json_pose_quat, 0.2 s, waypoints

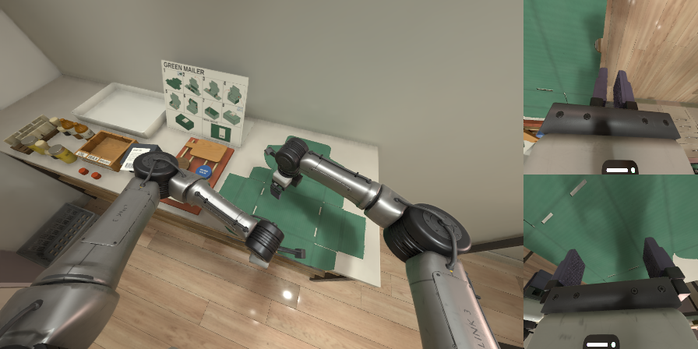R 540 36 915, 0 0 -100, 91 -41 0, 94. L 310 42 866, 0 0 -100, -100 5 0, 14. Base. Head 18 58. Camera 225 21 1471, 50 16 -85, 31 -95 0
{"right": {"position": [0.540, 0.036, 0.915], "rotation": [0.000, 0.839, 0.544, -0.002], "gripper": 0.094}, "left": {"position": [0.310, 0.042, 0.866], "rotation": [0.001, -0.689, 0.725, 0.000], "gripper": 0.014}, "base": [0.000, 0.000, 0.000], "head": [0.315, 1.012]}

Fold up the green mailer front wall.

{"right": {"position": [0.546, 0.030, 0.895], "rotation": [0.001, 0.765, 0.644, -0.002]}, "left": {"position": [0.310, 0.043, 0.867], "gripper": 0.000}}
